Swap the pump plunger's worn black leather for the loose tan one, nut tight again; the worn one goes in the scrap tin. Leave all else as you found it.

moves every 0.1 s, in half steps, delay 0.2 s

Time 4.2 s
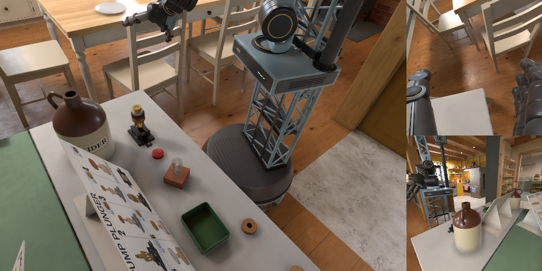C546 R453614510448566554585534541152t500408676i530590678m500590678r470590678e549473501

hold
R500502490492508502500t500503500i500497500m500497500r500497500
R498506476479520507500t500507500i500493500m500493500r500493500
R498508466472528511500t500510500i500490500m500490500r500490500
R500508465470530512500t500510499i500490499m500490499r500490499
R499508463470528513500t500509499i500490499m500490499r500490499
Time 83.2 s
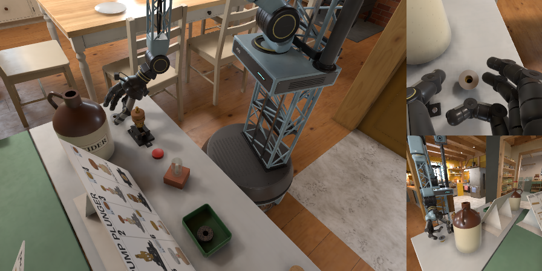C546 R420681455436571471460501592067t500435676i530530678m500525678r470475619e483518483

R502516500
R500504500
hold
hold
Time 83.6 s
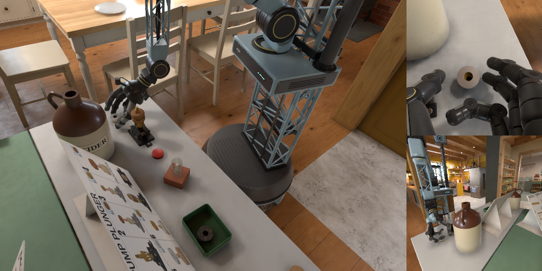C546 R420684455436571471460501592067t500435676i530530678m500525678r470475619e481521482

Rt500514500m500491500
Rt500524500
R500500500t500522500m500492500
Rm500495500
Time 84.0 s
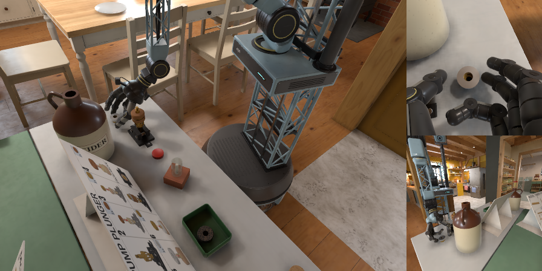C546 R420684455436571471460501592045t500450676i530530678m500518678r470475619e481521482

Rm500494499
Rt500505500m500493499
Rt500507499m500491498
Rt500509499m500490497
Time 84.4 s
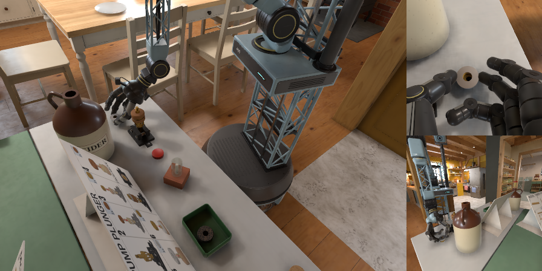C546 R420684455436571471460501592035t500457676i530530678m500516679r470475619e481521482

Rt500511498m500490495
Rt500512497m500491496
Rt500513497m500492496
hold
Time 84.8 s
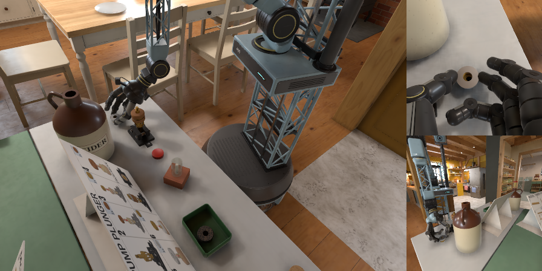C546 R420684455436571471460501592034t500459676i530530678m500517679r470475619e481521482

R500496500
R500476500
R500452500
R503424497
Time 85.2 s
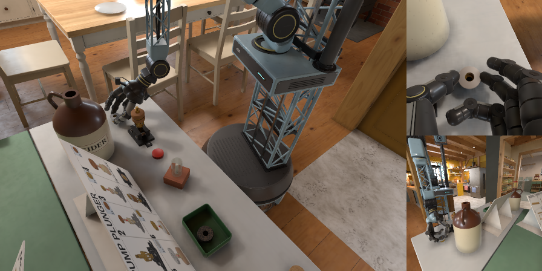C546 R420682455436571471460501592034t500462675i530530678m500519679r470475619e482519482

R509408496
R516398490
R527400483e587418503
R539408474e593426492
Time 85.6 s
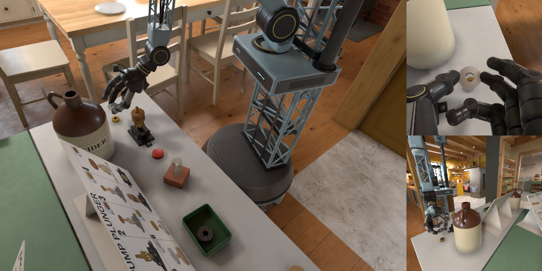C546 R422661454436571471460501592034t500462675i530530678m500519679r470475619e496504486

R555420464e591434486
R569440454e583448478
R577460446e572462466
R583480443
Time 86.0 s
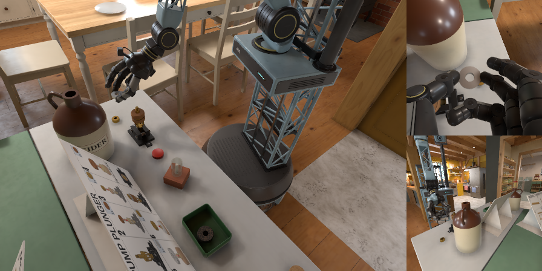C546 R433647447436571471460501592034t500462675i530530678m500519679r470475619e515490483

R580494447
R558508461
R534518477
R514516490
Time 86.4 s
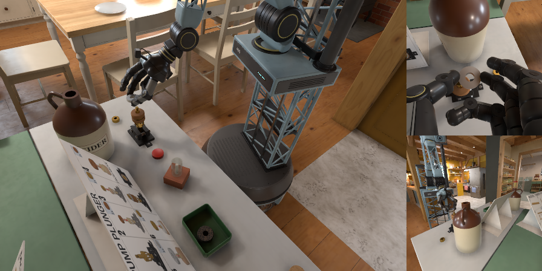C546 R449645436435571471460501592034t500462675i530530678m500519679r470475619e524486475

hold
hold
hold
R499504494
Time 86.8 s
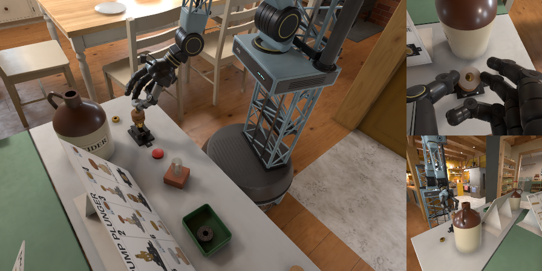C546 R450647435436571471460501592034t500462675i530530678m500519679r470475619e523487473

R498508490
R498512490
R499516496
R500520498
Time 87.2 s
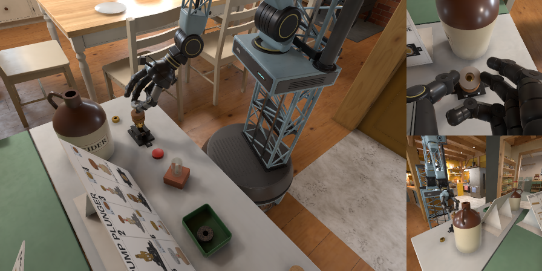C546 R450649434436571471460501592034t500462675i530530678m500519679r470475619e522488472

R500524500
R500524500
R500522500
R500514500
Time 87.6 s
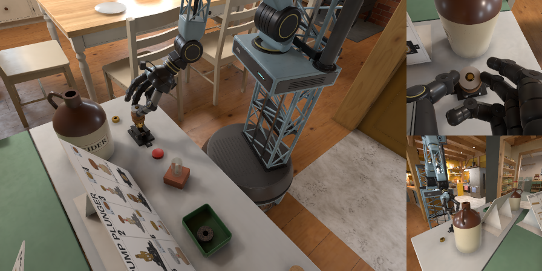C546 R450654433436571471460501592034t500462675i530530678m500519679r470475619e517492469

hold
Rt500495501m500491498
Rt500492502m500487497
Rt500491502
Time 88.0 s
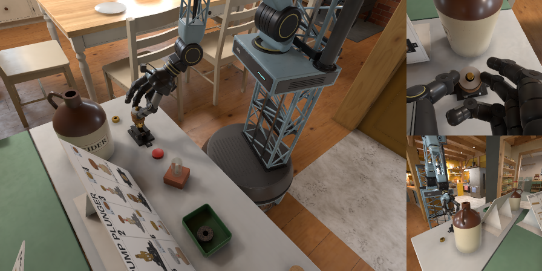C546 R450655434435571471460501592036t500460676i530530678m500519679r470475619e515493468

Rm500486496
Rt500492500m500501498
Rt500496499m500507499
Rt500499499m500507499
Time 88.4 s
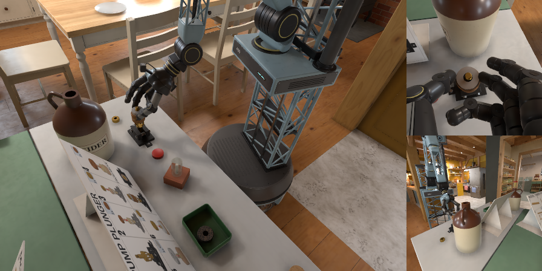C546 R450655434435571471460501592043t500451677i530530678m500518678r470475619e515493469

Rm500509500
Rm500510501
Rm500508502
Rt500501500m500500501
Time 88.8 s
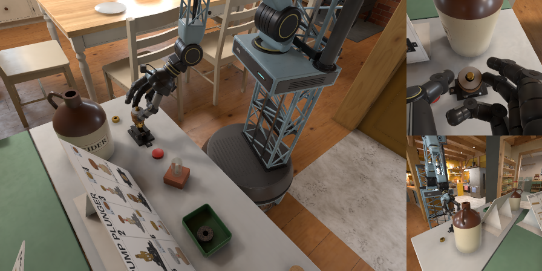C546 R450655433436571471460501592054t500451676i530530678m500529678r470475619e515493468

Rt500502500m500495500
hold
hold
Rm500498499
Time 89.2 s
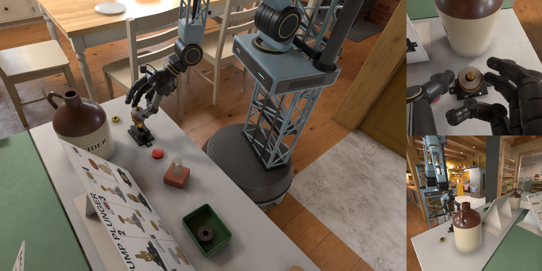C546 R450655433436571471460501592051t500452676i530530678m500526679r470475619e515493468

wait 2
R500482500
R496464501501500498500
R476456502504498491500
R451462502509496479500
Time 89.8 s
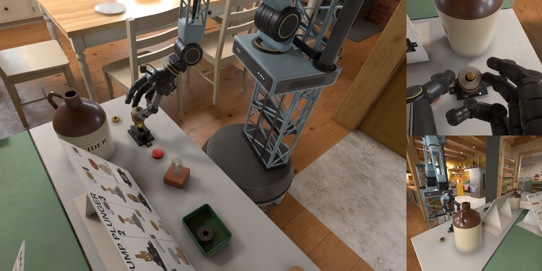C546 R450653433436571471460501592048t500453676i530530678m500524678r470475619e519490470

R425482506514494472500
R412498511515492470500
R410512528515492468500
R419514549515492470500
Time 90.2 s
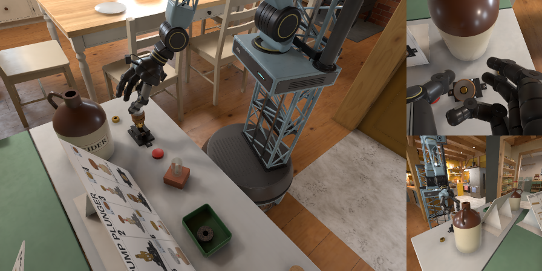C546 R439647434448582475457500590048t500453676i530530678m500524678r470475619e519488477

R440520564515492470500
R455530569517492469500
R467554558517494469500e432550515
R477574541518494471500e424564494
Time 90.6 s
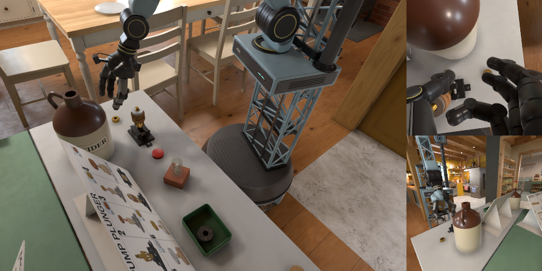C546 R424652445470594483452501588048t500453676i530530678m500524678r470475619e506495486

R485586522518494473500
R490582511516494473500
R495566505514494480500
R496546501511496487500
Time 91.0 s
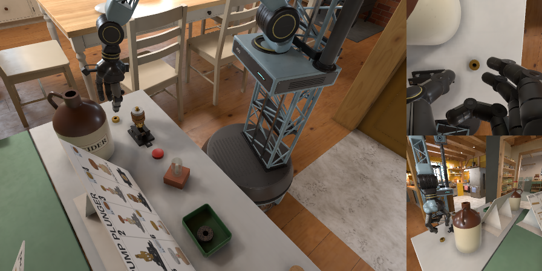C546 R419670453494600495447501585048t500453676i530530678m500524678r470475619e490509483

R500522498
R500506500501500498500
R502500501
hold
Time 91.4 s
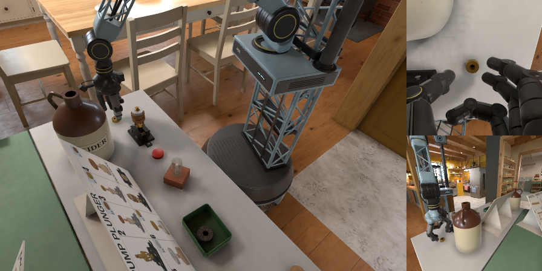C546 R419676453500600500446500584048t500453676i530530678m500524678r470475619e486515479

hold
hold
R498512499
R495526497
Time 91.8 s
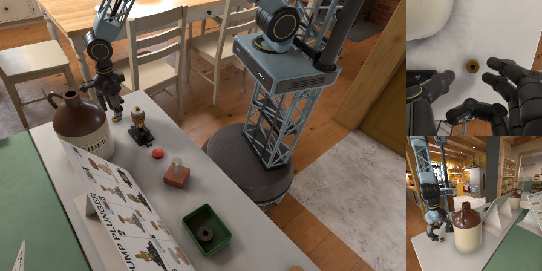C546 R419676454500600500446500584048t500453676i530530678m500524678r470475619e486515479

R495534497
R498532499
R500528500
R500524500
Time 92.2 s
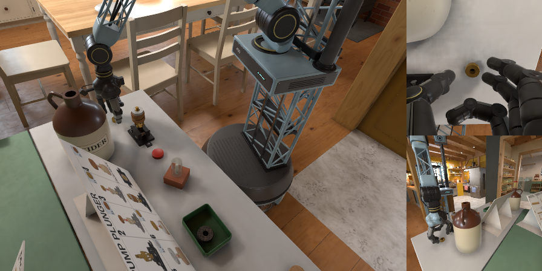C546 R419682453501600500446500584048t500453676i530530678m500524678r470475619e483520478

hold
R500504500
hold
hold
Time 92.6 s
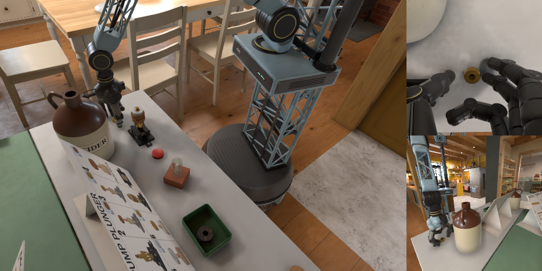C546 R419685453500600500446500584048t500453676i530530678m500524678r470475619e481522477

Rt500512499
Rt500520500
Rt500519500
Rt500514500
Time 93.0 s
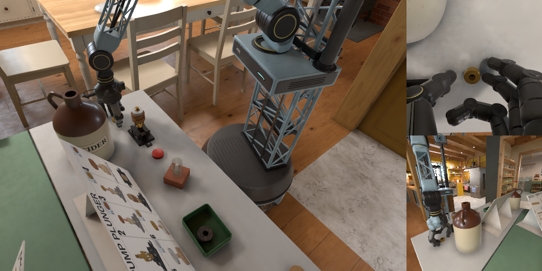C546 R419685453500600500446500584039t500462676i530530678m500524678r470475619e481522477

hold
Rt500509499
Rt500511498
Rt500512498
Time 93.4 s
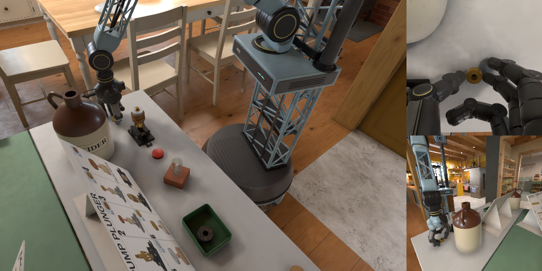C546 R419685453500600500446500584028t500475676i530530678m500526678r470475619e481522477

Rt500510497m500496499
Rt500507497m500492499
Rt500503497m500488498
Rt500499498m500487498
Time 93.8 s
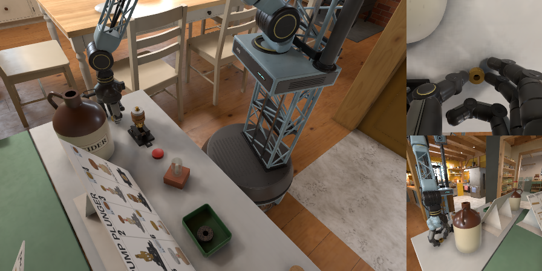C546 R419685453500600500446500584026t500479676i530530678m500529679r470475619e482522477

R502498500t500497498m500486497
R504480501500496500500t500497499m500485496
R509454504500492500500
R522428513500484500500e536446530
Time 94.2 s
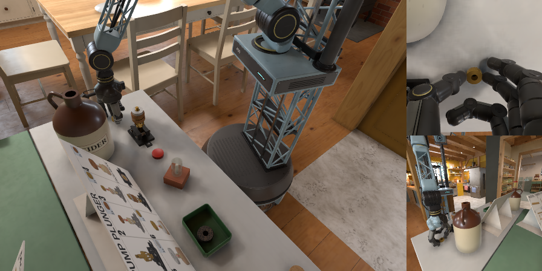C546 R419684453500600500445500583027t500472675i530530678m500522678r470475619e482521477

R534414522500478500500e549432541
R542406529500474500500e558426545
R546406530500474498500
R548406529500474498500
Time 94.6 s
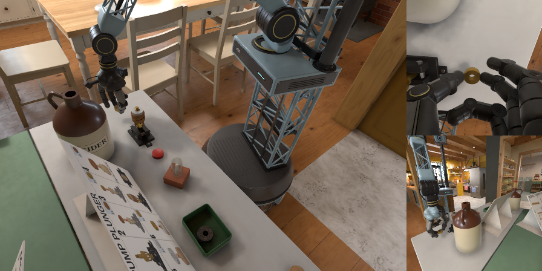C546 R427664458499600500431499573027t500470675i530530678m500520678r470475619e492507485

R549408531500472498500
R551408531501472498500
R550406529501474498500
R546404522500474498500
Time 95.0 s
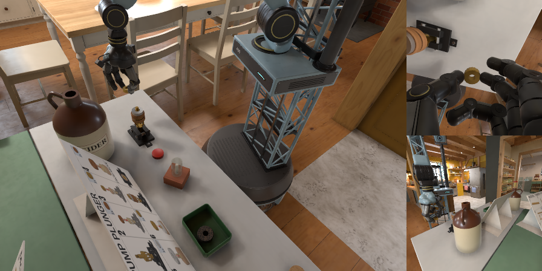C546 R436647464499600500420499560027t500470675i530530678m500520678r470475619e508492494

R544402518500472498500
R540400511501472498500
R535396500501472498500
R528394489500474498500
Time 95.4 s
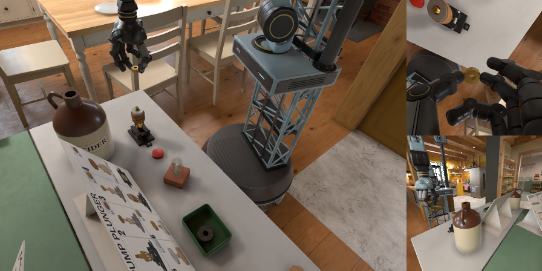C546 R445626468499600500409499542027t500470675i530530678m500520678r470475619e527481499

R522394482500474498500
R514396472501472498500
R509398463501472498500
R503402454500472498500
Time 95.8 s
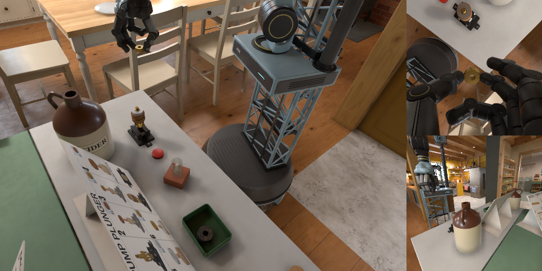C546 R450604464499600500403499523027t500470675i530530678m500520678r470475619e543475500

R498404449500474498500
R492408440500474498500
R490422433500472498500
R488468425500472498500e466510494
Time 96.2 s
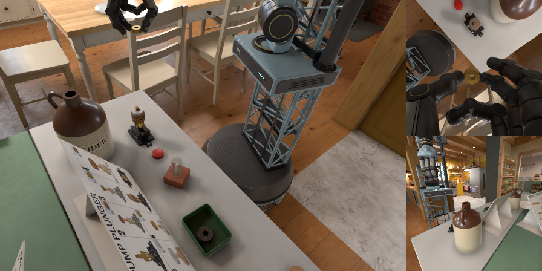C546 R450581452499600500400499501027t500470675i530530678m500520678r470475619e549473499

R486518425500472498500
R488566443500474498500
R495594462500474500500
R498606476498472500500
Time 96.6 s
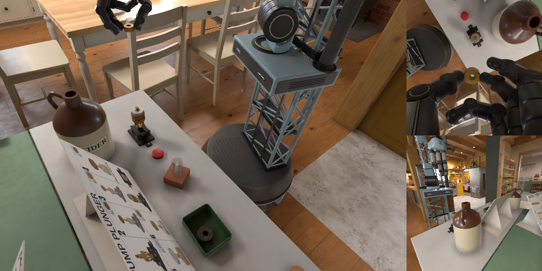C546 R448585439500600501401501483027t500470675i530530678m500520678r470475619e540476497

R496608484498472500500
R498608490498474500500
R501608494499474502500
R501608496500472502500
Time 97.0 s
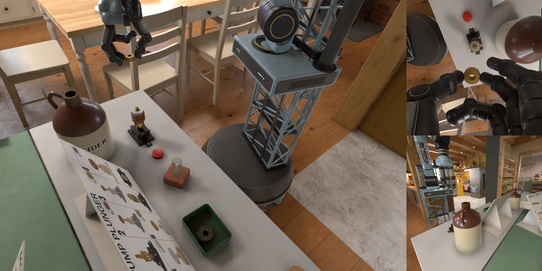C546 R447608435501600500407501464027t500470675i530530678m500520678r470475619e528481494

R500606498500474500500e437534497
R500590498498478500500e444532499
R500572500499482502500e458526498
R502560500499484502500
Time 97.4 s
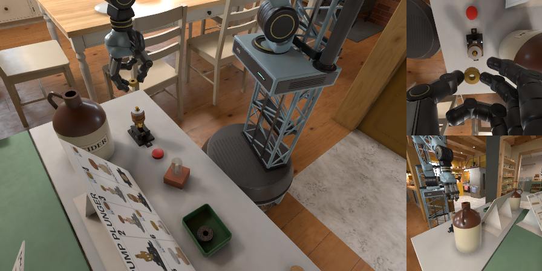C546 R447630434501600500415501447027t500470675i530530678m500520678r470475619e515488493

R502554500500486500500
R500534500500492500500
hold
hold
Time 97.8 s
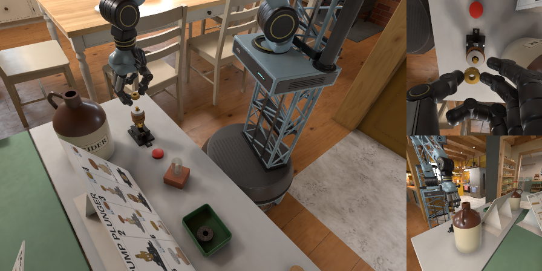C546 R447641434501600500421501439027t500470675i530530678m500520678r470475619e508492492

hold
R502510491
R505518480
R505526480
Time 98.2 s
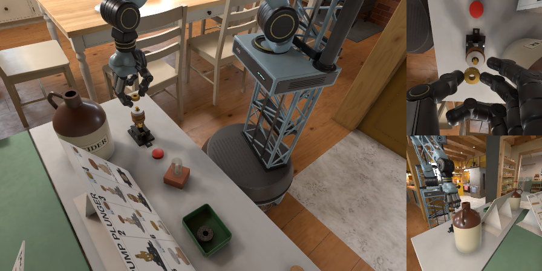C546 R448642433500600500421500439027t500470675i530530678m500520678r470475619e508493491

R503526489
R503518495500506500500
R500510500500514502500
R500506500500528502500
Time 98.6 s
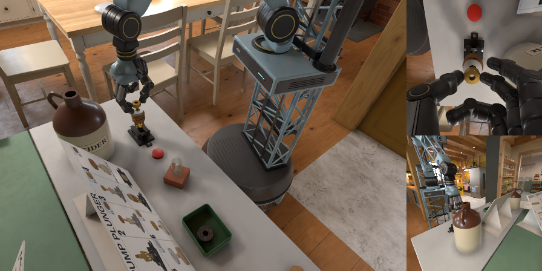C546 R448647430500600500419501441027t500470675i530530678m500520678r470475619e505495488

R500506502498542500500
R499506502500552500500
R499504502500556500500
R498504500500556500500
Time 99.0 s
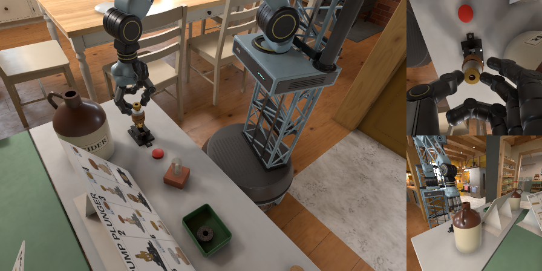C546 R448648431500600500405500470027t500470675i530530678m500520678r470475619e507495485

R500504502500552500500
R500502502500532500500
hold
R500500500500502500500
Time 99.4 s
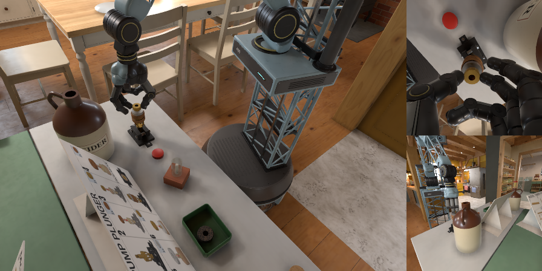C546 R448649431500600500400500500027t500469675i530530678m500519677r470475619e508494480

R500500500
hold
R500498500500502500500
R500500500500516500500
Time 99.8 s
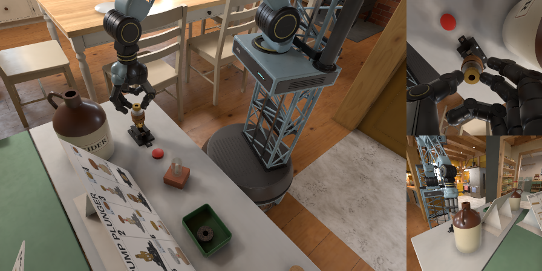C546 R448649431500600500400500501027t500469675i530530678m500519677r470475619e508494480

R500500500500532500500
R502500501500552500500
R502500500500568500500
R504500499500582500500e516496471
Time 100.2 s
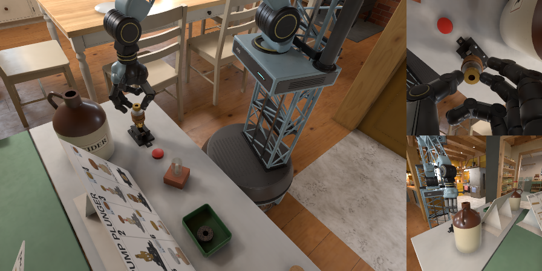C546 R448649431500600500404500529027t500469675i530530678m500519677r470475619e510494478

R504502499500592500500
R504502499500598500500m500506501
R503502497500598500500t500504500m500510501
R504502499502598500500t500505500m500512501
